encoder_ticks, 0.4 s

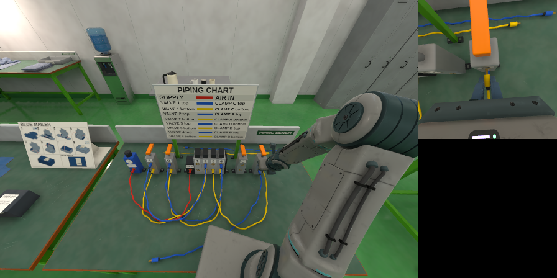R joints 17 27 16 131 -75 -1 55, 521 5 111, 40 12 -91, 26 -96 -1, 13. Torso joints 598. Base. Camera 2 172 765, 70 20 -68, 27 -96 0
2244,2359,2231,3536,1199,2035,2677,13,598,0,0,2048

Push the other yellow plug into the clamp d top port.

2342,2390,2355,3507,1174,2099,2683,0,597,0,0,2048
